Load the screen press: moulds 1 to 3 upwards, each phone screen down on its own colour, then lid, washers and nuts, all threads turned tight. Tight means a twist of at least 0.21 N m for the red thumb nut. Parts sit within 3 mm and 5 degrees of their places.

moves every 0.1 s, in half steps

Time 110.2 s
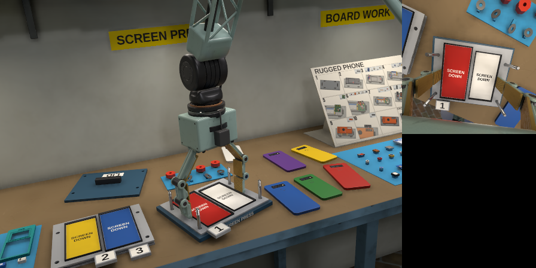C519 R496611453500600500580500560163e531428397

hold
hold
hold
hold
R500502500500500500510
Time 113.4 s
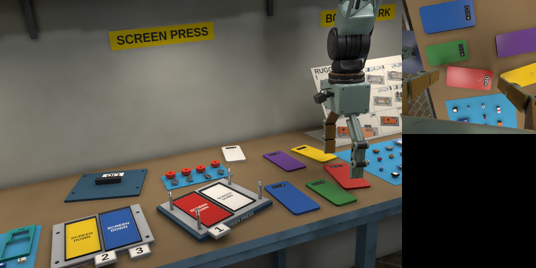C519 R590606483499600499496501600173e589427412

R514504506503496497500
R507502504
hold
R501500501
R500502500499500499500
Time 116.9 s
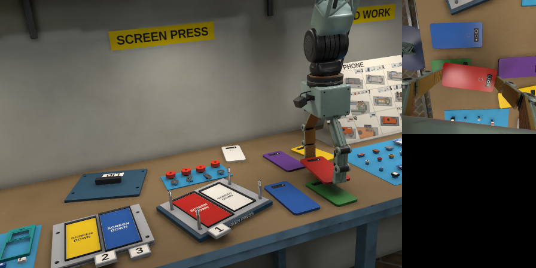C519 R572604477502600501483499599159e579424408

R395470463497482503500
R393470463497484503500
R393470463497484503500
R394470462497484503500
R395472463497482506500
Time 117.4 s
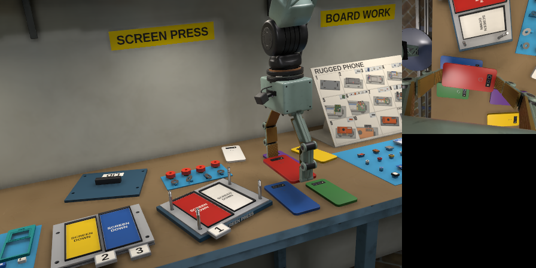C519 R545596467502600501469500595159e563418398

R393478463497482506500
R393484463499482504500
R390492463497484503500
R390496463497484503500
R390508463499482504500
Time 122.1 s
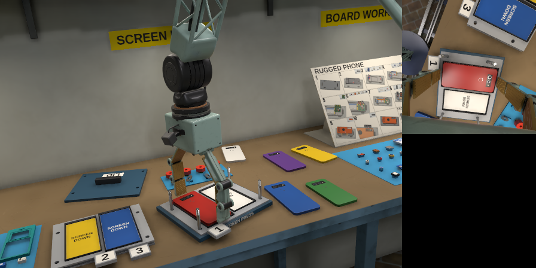C519 R487609447500600500440500580169e526427393

R504474513500502500500
R510466538500506500500
R517468565500510500500
R525470591500514500500
R533468600500518500500
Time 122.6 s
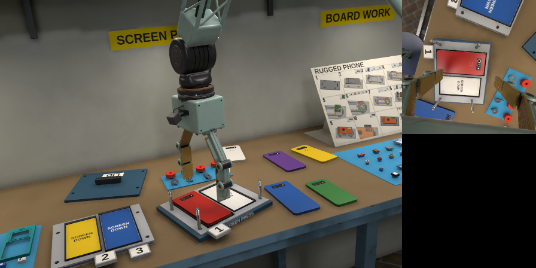C519 R492601462500600500447500585157e531426396

R533470606500518500500
R531470607501518499500
R533476609503518500500
R534484610504518499500
R534492610504518499500
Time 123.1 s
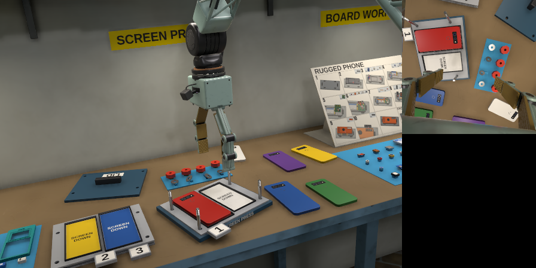C519 R500595490500600499462501592157e538433408

R530498612504518499500
R533508612503518500500
R533516612503518500500
R534524610506518500500
R533528609506518500500
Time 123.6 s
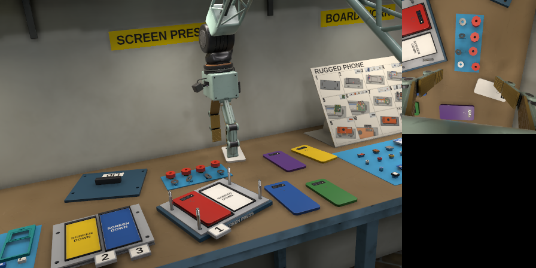C519 R509597518500600498477502597157e542447425

R531532607506518500500
R530532606504518499500
R527528592506516500500
R521524575506512500500
R516516552506508500500
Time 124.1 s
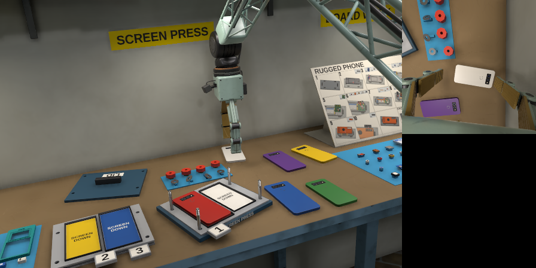C519 R516604541500600498491502600157e546466440

R506512534506504500500
R503506517506502500500
hold
R500502503
hold
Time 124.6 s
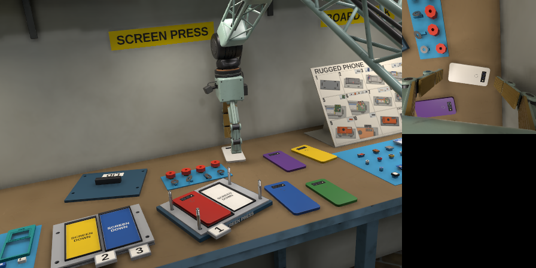C519 R516605544500600500492500600157e546469442

hold
hold
hold
R500510500
R500520500
R500530500
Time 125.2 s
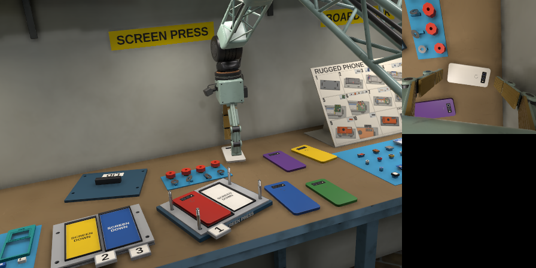C519 R516608544500600500492500600157e546469443

R501532499
R501526499
R500516500
R500506500
hold
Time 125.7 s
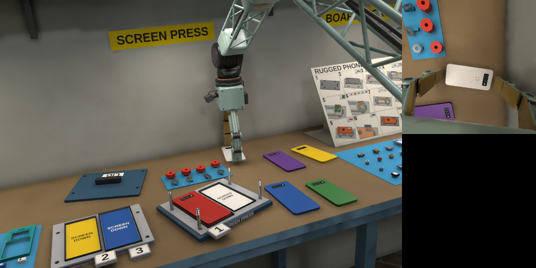C519 R516612544500600500492500600157e546472444

hold
R500500500500502500460
R500500500500502500460
R499500501500500500460
hold
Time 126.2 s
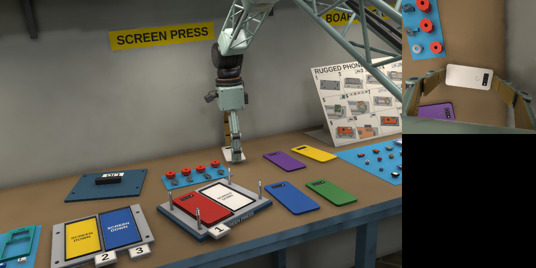C519 R516612544500600500493500600141e546472444

R500500500500500500460
R501500499500500500490
R500500500500500500490
R500500500500500500490
hold
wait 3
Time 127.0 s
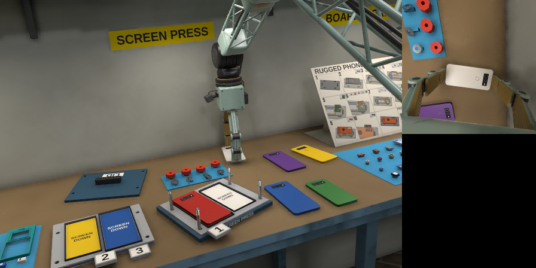C519 R516612544500600500493500600141e546472444

R499490496
R497480486500496500500
R494468460500492500500
R492464435500488500500
R489458412499484499500
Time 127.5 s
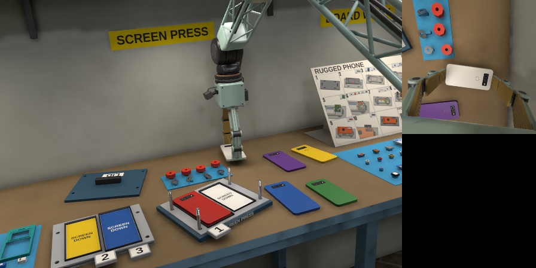C519 R515607537499600501488499599141e546463439

R486452404499482499500
R486450398496480499500
R486452398494480500500
R486456398493480499500
R486460398494480497500
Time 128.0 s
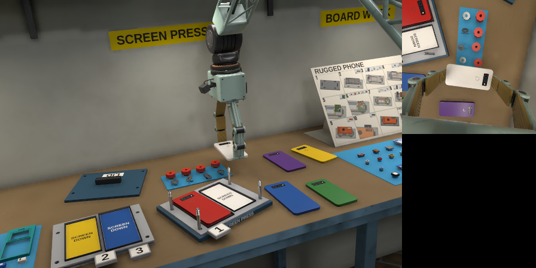C519 R512596512499600502471498596141e545441420

R486468395496480499500
R484476391496480499500
R484488391494480500500
R484494391493480499500
R484500391493478499500
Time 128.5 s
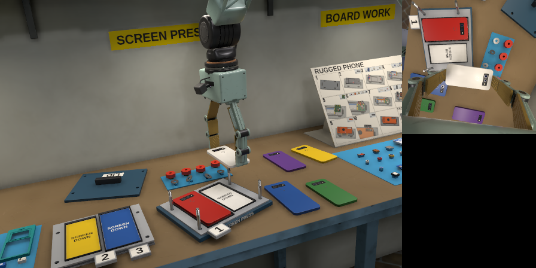C519 R508591484500600502454498589141e544427403

R484500394496480499500
R486512407497482500500
R490526422496486499500
R494546449494490500500
R496556470494494500500
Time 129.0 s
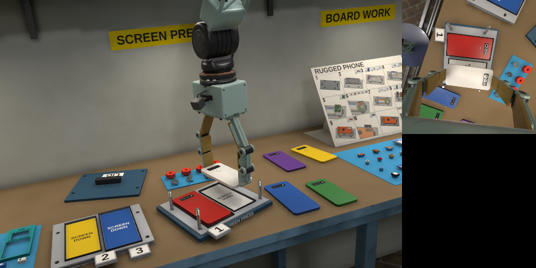C519 R505596462500600501442499581141e541421394

R497550489
R499532493
R500514497
R500506497
hold
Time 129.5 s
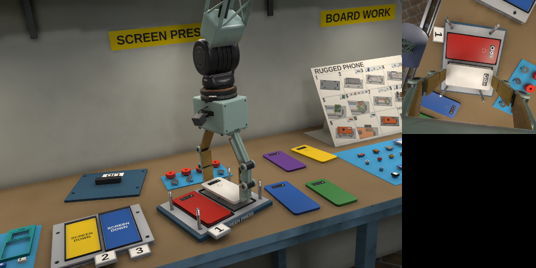C519 R505604460500600500441500581141e538425398

R500500500500498500500
hold
hold
hold
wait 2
R500504500
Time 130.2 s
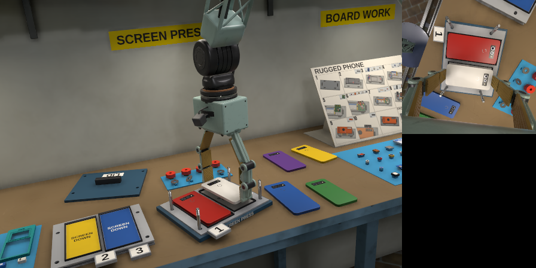C519 R505604460500600500440500580141e538425398

R500510500
R499514501
R499514501
R500512500
R500510500
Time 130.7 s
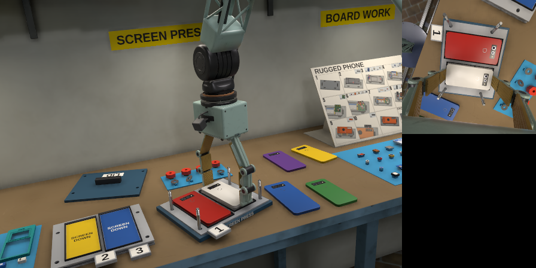C519 R504607460500600500440500580141e537427400

hold
hold
R500500500
hold
R500502500500500500510
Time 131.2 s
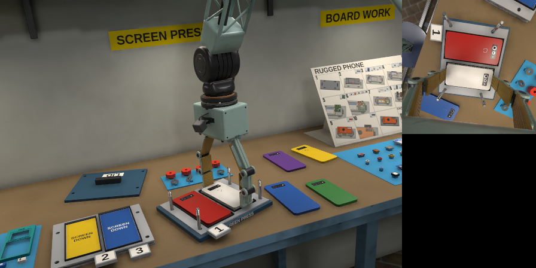C519 R504608460500600500440500580141e537427400

hold
hold
hold
hold
hold
R496488499500504500525
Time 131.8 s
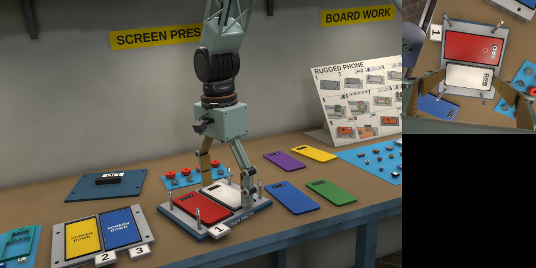C519 R504608460500600500440500580151e537427400

R490474496500508500500
R470464487500522500500
R448462479500536500500
R424458469500550500500
R411454465500560500500
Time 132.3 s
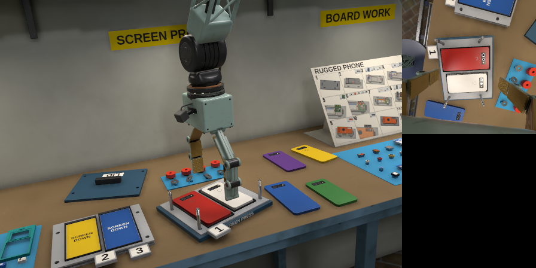C519 R495599456500600500462500592176e534423393

R402464462500566500500
R401478460499568501500
R400492459499568501500
R398498460497568503500
R400506459497568503500
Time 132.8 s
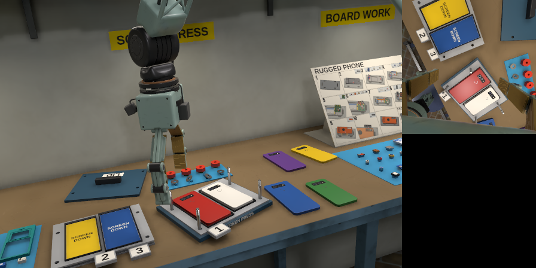C519 R469594446501600501522499598176e521424384

R401508460499568504500
R400516459500568503500
R400526459500568503500
R402536462500566503500
R409536466499562504500
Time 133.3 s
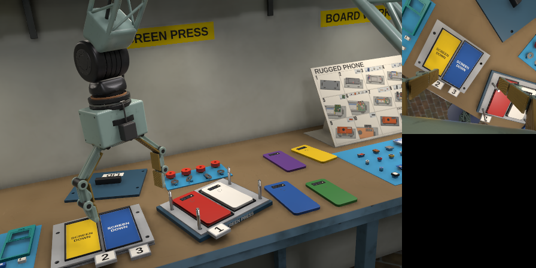C519 R444599436502600501574498567176e505431380

R422534470499554504500
R436528476500542506500
R456520482501530504500
R473510487500518503500
R487508496499510504500
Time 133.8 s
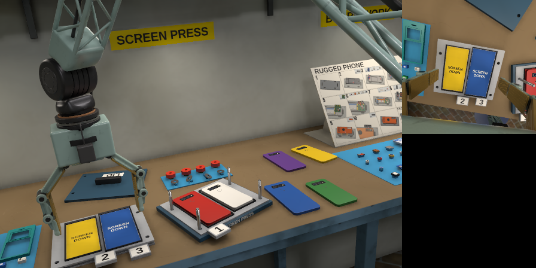C519 R429605430502600501593498537176e494437378

R493504499
hold
hold
R501500501500500500500
R500500500
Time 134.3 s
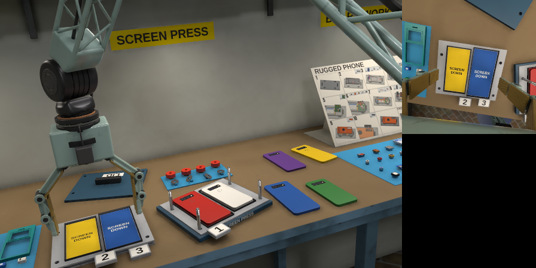C519 R428605430500600500594500535176e495438379

hold
hold
hold
R500510500
R501520501
R501530501
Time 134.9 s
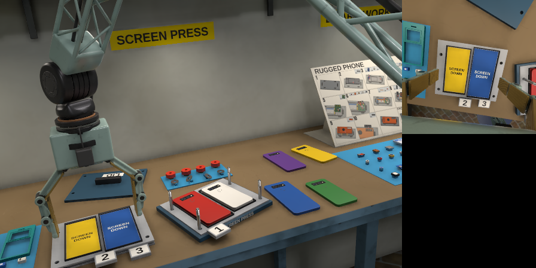C519 R428607430500600500594500535176e494439379

R503530500
R500526500
R500518500
R500508500
hold
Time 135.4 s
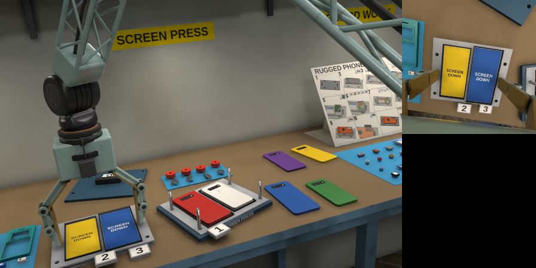C519 R428613430500600500594500535176e492441381

hold
R500500500500500500460
R500500500500500500460
R500500500500500500460
R500500500500500500460
R500502500500500500490
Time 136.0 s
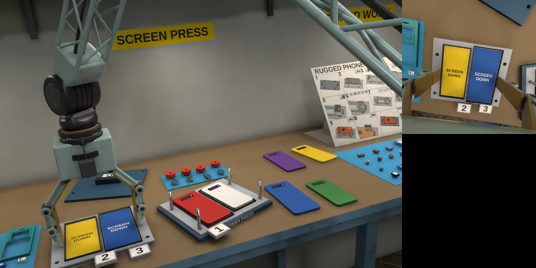C519 R428612430500600500594500535166e492441381

R500502500500500500490
R500502500500500500490
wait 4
R501488501
R508472503
R528446508500496500500
